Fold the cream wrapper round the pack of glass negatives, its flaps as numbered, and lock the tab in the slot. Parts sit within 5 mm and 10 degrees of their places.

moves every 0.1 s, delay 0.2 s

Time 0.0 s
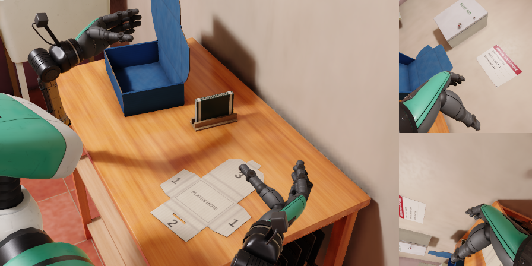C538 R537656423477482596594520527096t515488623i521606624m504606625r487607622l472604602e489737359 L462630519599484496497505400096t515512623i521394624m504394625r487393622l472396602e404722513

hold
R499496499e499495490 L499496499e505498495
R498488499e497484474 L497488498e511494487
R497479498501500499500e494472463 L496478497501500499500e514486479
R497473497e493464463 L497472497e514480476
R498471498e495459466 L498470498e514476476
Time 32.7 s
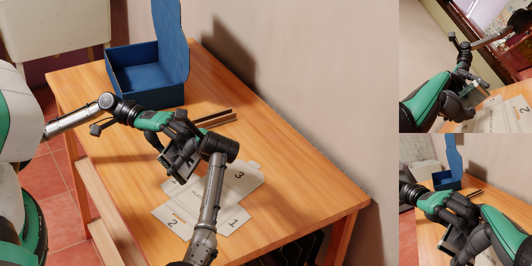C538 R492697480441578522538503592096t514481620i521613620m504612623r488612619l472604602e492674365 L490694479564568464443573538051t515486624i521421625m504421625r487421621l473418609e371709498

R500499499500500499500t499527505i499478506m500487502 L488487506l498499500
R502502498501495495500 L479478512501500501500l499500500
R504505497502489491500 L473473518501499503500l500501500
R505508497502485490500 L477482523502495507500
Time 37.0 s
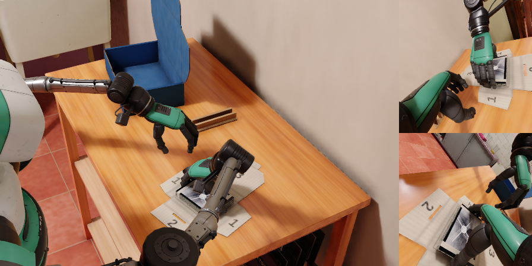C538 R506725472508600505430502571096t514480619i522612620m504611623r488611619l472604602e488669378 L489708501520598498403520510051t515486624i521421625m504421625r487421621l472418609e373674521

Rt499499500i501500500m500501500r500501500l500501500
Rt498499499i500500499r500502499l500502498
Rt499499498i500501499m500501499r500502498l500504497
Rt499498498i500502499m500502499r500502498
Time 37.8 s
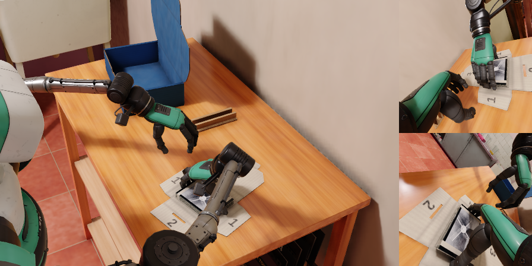C538 R506726471508599506430501571096t514476617i522617618m504615620r488615617l472609599e488670378 L489708500520598498403520510051t515486624i521421625m504421625r487421621l472418609e373674521

Rt502500500l500502498
Rm500498502r500501500
R500500500l500500501
Rl500500501
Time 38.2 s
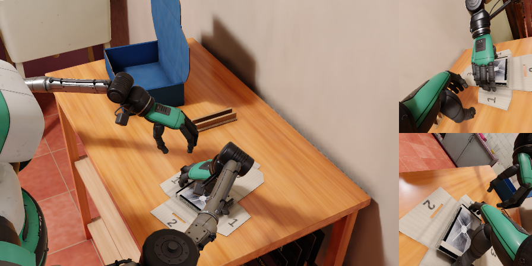C538 R506726471508600505430502571096t514472614i521621615m504623615r488621612l472617591e488670378 L489708500520598498403520510051t515486624i521421625m504421625r487421621l472418609e373674521

Rl500501500
hold
hold
R500500500
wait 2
R500500500
hold
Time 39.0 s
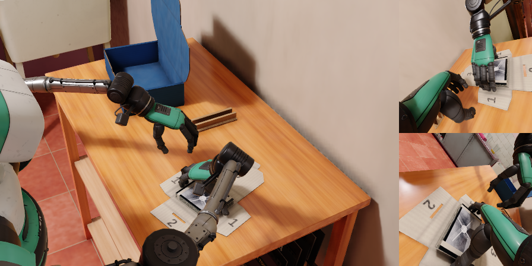C538 R506726471509600505430502571096t515472614i521621615m504622616r488622612l471618591e488670378 L489708500520598498403520510051t515486624i521421625m504421625r487421621l472418609e373674521

hold
R500492499t500497498i500503497m500503497r500503498l499502498
R500483499
R500473500
R499471500l500501499
R500479500
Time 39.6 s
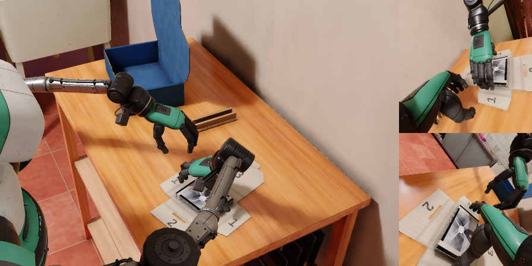C538 R506722471509599505430502571096t515469612i521623612m504624613r488625610l471620589e489669378 L489708500520598498403520510051t515486624i521421625m504421625r487421621l472418609e373674521

R500491500
hold
hold
hold
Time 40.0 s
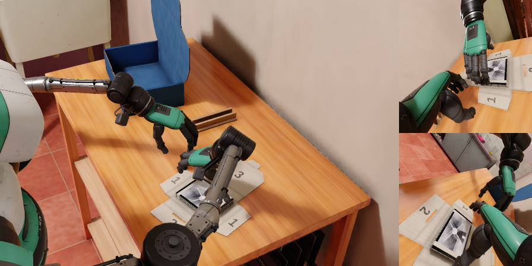C538 R506715471509599505430502571096t515469612i521624612m504625613r488625610l471621589e489665378 L489708500520598498403520510051t515486624i521421625m504421625r487421621l472418609e373674521

Lt500500501i500499501
Lt499506501i498492501m500510497r500506499l501501500
Lt499515501i496483501m501528479r501525487l502515498
Lt500521499i495479498m502533460r502536468l505534485
Lt501519498i496483497m501520461r502530454l506539464
Lm501508476r502512463l503524458
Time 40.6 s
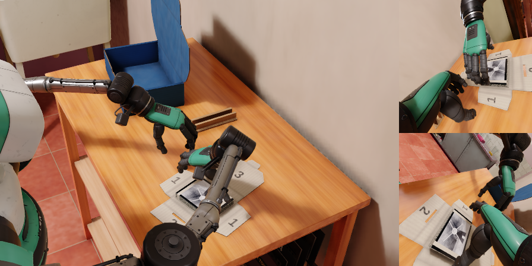C538 R506715472508600505430502571096t515469612i521624612m504625613r488625610l471621589e489665378 L489708500520598498403520510055t515493625i519411627m505435618r488431618l473423609e373674521

Lt500505499m501501489r501502479l501508469
Lm500501494
Lm500500496r500500496l501500495
Rt500501500i500499501m500498501 Lr500500498
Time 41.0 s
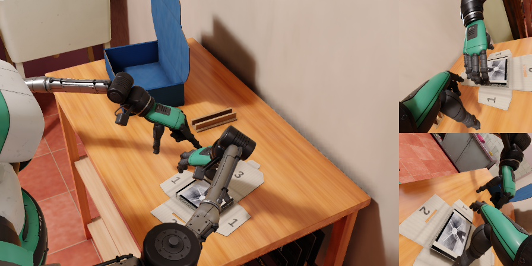C538 R506715472508600505430502571096t515469612i521624612m504625613r488625610l471621589e489665378 L489708500520598498403520510072t515512623i515394624m506456578r490459570l478461565e373674521

Rt500504503i498495505m499485503r500492503l500498502
Rt501510507i496489509m500444497r499459506l501481513
Rt500515509i495485510m501430476r501424482l505441513
Rt500514508i496486507m502444462r502430459l508424484
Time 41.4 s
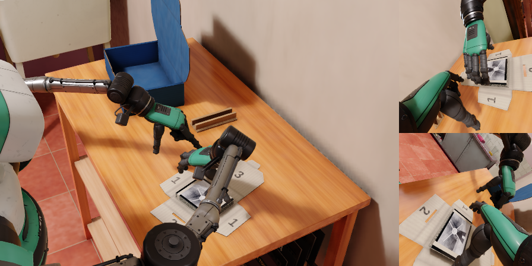C538 R506715472508600505430502571096t515470613i520622613m504620615r488623611l471620589e489665378 L489708500520598498403520510072t515512623i515394624m506456575r490460566l479461560e373674521

Rt501509505r503462454l506444458
Rl504478463
Rt500501500m500498493r501499490l500498481
Rt499500500m500498495l500500494
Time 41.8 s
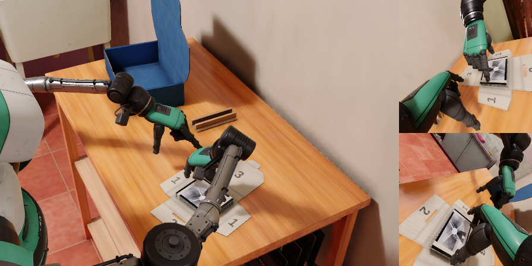C538 R506715472508600505430502571075t515487623i515606623m506547582r489541577l478541579e489665378 L489708500520598498403520510072t515512623i515394624m506456575r490460566l479461560e373674521

Rr500500498l500501497
hold
Rl501500499
R500500498t500508502i500493502 L501500499t500498501i500502501
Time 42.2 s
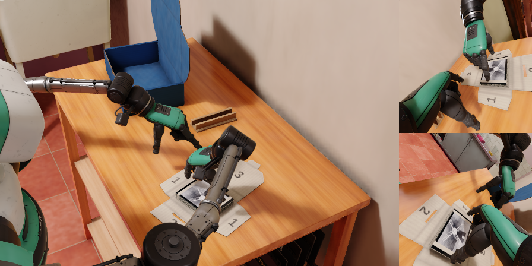C538 R506715472508600505430502571072t515487623i515605624m506544575r490540566l478539560e489665378 L489708500520598498403520510072t515512623i515394624m506456575r490460566l479461560e373674521

R500500489501507500500t500513502i500487502e509498478 L510500496500500499500t500493502i500507502
R499500479502514501500t500515500i500484498 L520500494500500497500t500488501i500511501e520446513
R499499473503517502500t500512496i500489495 L524499494500499496500t500488500i500512500e530413511
R499500473503516502500t500510490i500490487 L522499493500500497500t500491498i499508498e533418503
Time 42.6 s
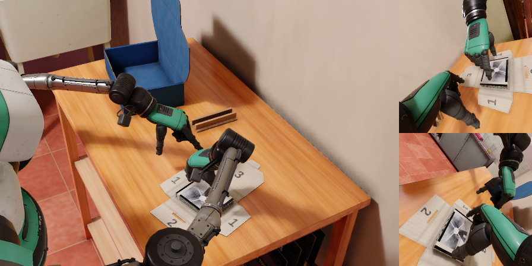C538 R506715469509599505434502575057t515497625i515595626m506543575r490540566l479539560e491665374 L492708500521598498403521510064t515508624i516400626m506456575r490460566l479461560e375671522

R499500474503516502500t501512484i501490485 L523500490499501497500t500493494i499509490e536448497
R498500474503517502500t500508488i500497493 L525500489499501496500t500490488i500512482e535473496
R497501473503518502500t500504492i501497495 L526501489499501496500t501489484i501510485e532488497
R498500473504519502500t499501499i500499500m500500499 L527500488499501496500t500495491i501503493e530495497
